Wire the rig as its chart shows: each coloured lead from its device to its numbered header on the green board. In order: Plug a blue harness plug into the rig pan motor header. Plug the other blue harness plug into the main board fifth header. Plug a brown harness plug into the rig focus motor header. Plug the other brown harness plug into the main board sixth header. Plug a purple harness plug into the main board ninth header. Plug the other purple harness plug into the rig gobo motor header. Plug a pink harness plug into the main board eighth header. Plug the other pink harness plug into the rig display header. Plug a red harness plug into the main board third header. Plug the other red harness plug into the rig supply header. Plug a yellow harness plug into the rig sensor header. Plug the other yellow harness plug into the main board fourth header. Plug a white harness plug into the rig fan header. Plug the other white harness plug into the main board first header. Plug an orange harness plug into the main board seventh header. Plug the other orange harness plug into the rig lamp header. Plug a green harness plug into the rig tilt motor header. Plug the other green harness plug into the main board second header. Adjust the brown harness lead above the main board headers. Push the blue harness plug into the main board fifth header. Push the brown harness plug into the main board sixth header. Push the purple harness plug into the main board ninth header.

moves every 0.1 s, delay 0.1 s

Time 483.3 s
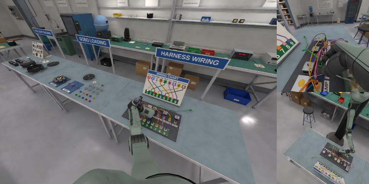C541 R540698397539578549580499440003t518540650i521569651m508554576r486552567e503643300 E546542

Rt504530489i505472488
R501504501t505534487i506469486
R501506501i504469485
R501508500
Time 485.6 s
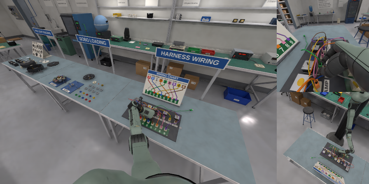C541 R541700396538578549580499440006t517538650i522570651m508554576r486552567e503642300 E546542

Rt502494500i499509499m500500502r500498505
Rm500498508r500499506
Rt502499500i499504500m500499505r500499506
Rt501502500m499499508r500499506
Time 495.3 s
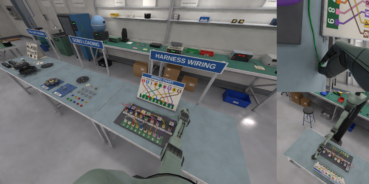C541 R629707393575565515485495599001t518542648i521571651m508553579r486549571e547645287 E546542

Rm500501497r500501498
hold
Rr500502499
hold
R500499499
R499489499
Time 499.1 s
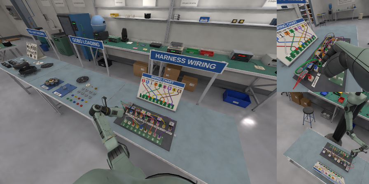C541 R469674386520572567595503468002t519541649i522570650m508554576r486552568e477646285 E546542

R500500500
Rt502508498m500500501r500499500
hold
hold
B498500498
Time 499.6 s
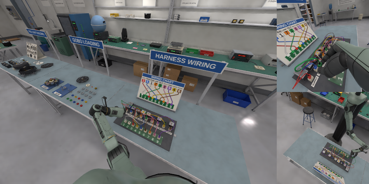C541 R469674386520572566595503468003t520540649i522570651m508554576r486551568e477646285 E546542

B490500489
B477500476
R500499498 B464501463
R499498497 B455502454
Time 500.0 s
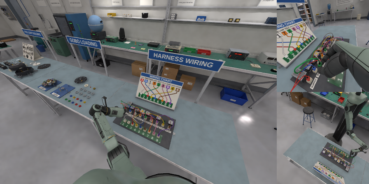C542 R469675385519573566595503468003t520540649i522570651m508554576r486551568e476646284 E546542

B450502450
R500500500 B450502451
B455502454
B463501462
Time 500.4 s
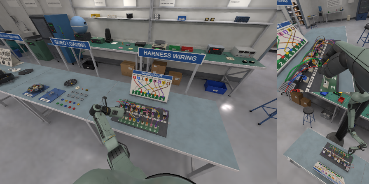C541 R470674386519572566595503468003t520540649i522570651m508554576r486551568e477646285 E546542

Rt500508498r500500501 B475501475
B488500488
R500501502
hold
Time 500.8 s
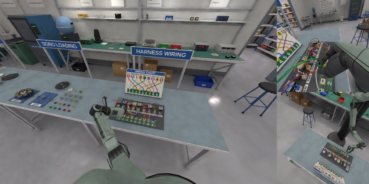C541 R470674386520572566595503468003t519540649i522570651m508554576r486551568e478647286 E546542

hold
hold
hold
hold
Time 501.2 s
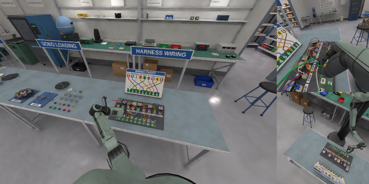C541 R469674386520572566595503468003t519540649i522570651m508554576r486551569e477646285 E546542

hold
hold
R500509499499500499500
R499519499
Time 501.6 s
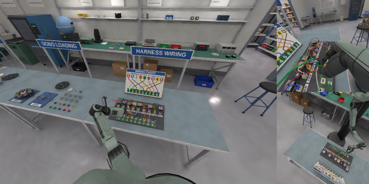C541 R469674386520572566595503468003t519540649i522570651m508554576r486551569e476646285 E546542

R499526499498500498500
R499529500497500498500
R499525500497500498500t502509498i501491497
R499517499497500499500t502511497i501490496r500500499
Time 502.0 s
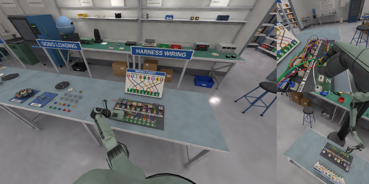C541 R469685386522574564595499468003t519540649i522570651m508554576r486551569e476645286 E546542

R499509499t502512497i502488496
Rt501511497i501490497m500500499r500501499
Rt501508498i501493498
hold
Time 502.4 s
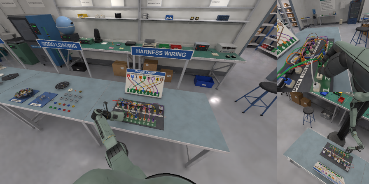C541 R469690386523575562595498468003t519540649i522570650m508554576r486551568e475644287 E546542

Rm500500501r500500501
R500501500t501510497i501490497
R498505503500499501500t502511497i502489497
R495510505500499502500m500500499r500500499
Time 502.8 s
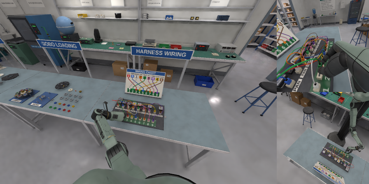C541 R469690386522575562595498468003t519540649i522570650m508554576r486552568e475644287 E546542

R494513505501499503500i502489496
R495512504501499503500t502512497i501488496
R498509502t502511497i501489496
R500505501
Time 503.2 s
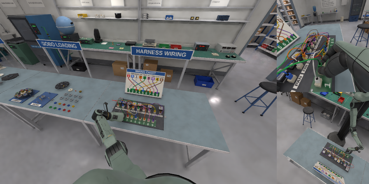C541 R466695388519575563595501470003t519540649i522570650m508554576r486552567e474643288 E546542

hold
hold
hold
R501501499499500501500
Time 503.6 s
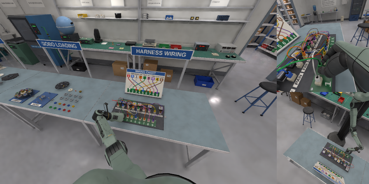C541 R466697388519575563595502470003t519540649i522570650m508554576r486552567e474643289 E546542

R501502500
R501502500
R501502500
R501502500
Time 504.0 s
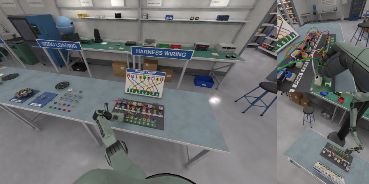C541 R467698388518576562595502470003t519540649i522570650m508554576r486552567e474643289 E546542

R501502500
R500502500
R500503500
R500503500
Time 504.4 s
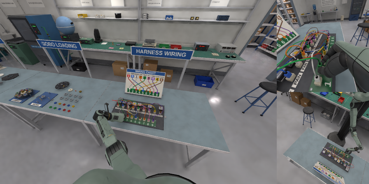C541 R467698388518576562595502470003t519540649i522570650m508554576r486552567e474643289 E546542

R500503500t502514496i502487496
Rt501516495i502485495
R500503501t502519494i503483494
Rt502520493i503481493
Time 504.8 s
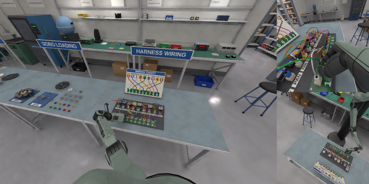C541 R467699388518576563595502470002t519540649i521570650m508554576r486552567e474643289 E546542

R501503500t503522492i504479491
Rt503523492i504478491
Rt503526490i504475489
R501504501t504529489i503473488
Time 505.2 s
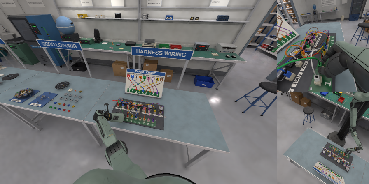C541 R467699388518576562595503470002t519541649i525569650m508554576r486552567e474642289 E546542

R501506501i502472487
R501508501t504529489
R501509501
R501511501
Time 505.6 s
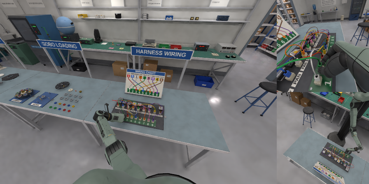C541 R467700389518576563595503470001t519541649i522569650m508554576r486552567e474642290 E546542

R501514501
R501512501
hold
R501509501
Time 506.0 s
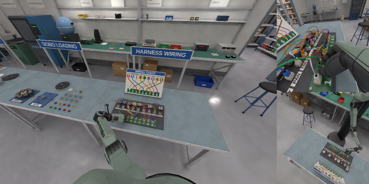C541 R466701389518575563595503470001t520541649i522569650m508554576r486552567e473642291 E546542

R501506501
R501504501
R501501501
hold
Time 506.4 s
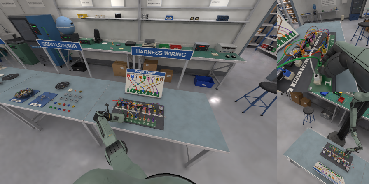C541 R467701389518576563595503470001t519541649i522569650m508554576r486552567e474642290 E546542

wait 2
Rt502516495i502486495
Rt500501500i500499500
Rt500499500i500501500
R501502500
Rt500500499i500500499
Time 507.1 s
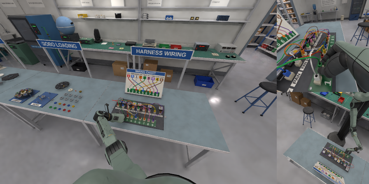C541 R467701388518576562595503470004t519539649i522571650m508554576r486552567e474642290 E546542

Rt500500499i500501500
Ri500501500
hold
R499495497t500501500
R498488492501500500500
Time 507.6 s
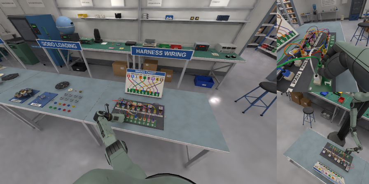C541 R467701388518576562595502470006t519538648i522572650m508554576r486552567e474642290 E546542

R496477486
R495465482m500500501r500499501
R495459481501498499500i499500500m500499506r500498506
R497462482503494498500i499501500m500499505r500497508
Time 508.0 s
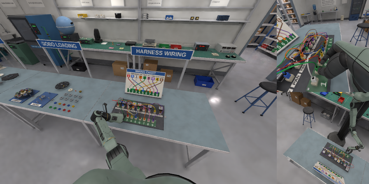C541 R465691383517576563595503470005t519538648i522572650m508554576r486552567e476647284 E546542

R499468483506490497500t500501500m500499509r500497508
R500474483509483492500m500500505r500499506
R501479481510476486500m500501505r500500504
R501485480509474481500m500500503
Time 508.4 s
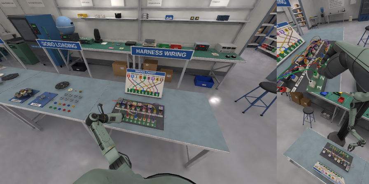C541 R464676375510570571599499487004t519539648i521573650m508552585r487548577e482655271 E546542

R501491481507475477500m500500503
R500494483506477474500m500500502r500500501
R499495483505478473500m500500502
R499495483504480472500
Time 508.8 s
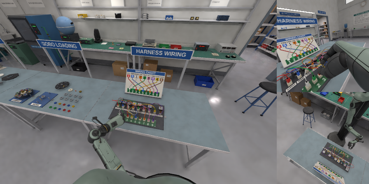C541 R464671368503561579592467522004t519539648i521573650m508552588r486548579e495663252 E546542

R499495483504481471500
R499496484504483471500
R499496485504485473500
R499496489503488479500
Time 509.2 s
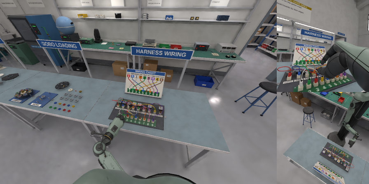C541 R463668360506556583560432542004t519539648i521573650m508552589r486548580e507666239 E546542

R499498492503492485500
R500499496502496491500
hold
R500500500
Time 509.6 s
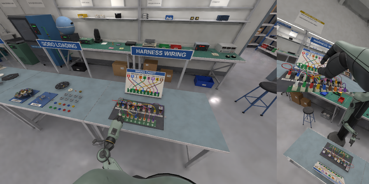C541 R463667357509552585536419546004t519539648i521573650m508552590r486548580e514666233 E546542

hold
R501500500t500498500i499502500
R506501504495501503500
R513502509489504505500i500501500
R519502513485505507500
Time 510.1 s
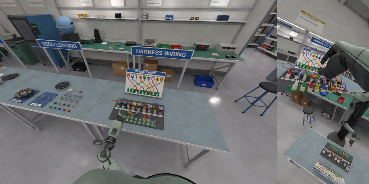C541 R464667357508554584537420548006t519538648i521574650m508552590r486548580e514666233 E546542

R523503516482504510500
R525504518480502510500
R526504517481500509500
R526503517482499509500
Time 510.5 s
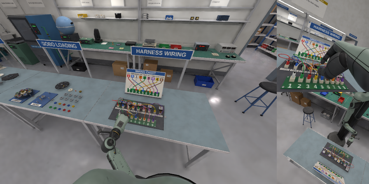C541 R474670363504575566549441564007t519537648i521574650m508552590r486548580e511666237 E546542

R527504517483497509500
R527504517485495509500
R527504517486493509500
R526504517488491509500
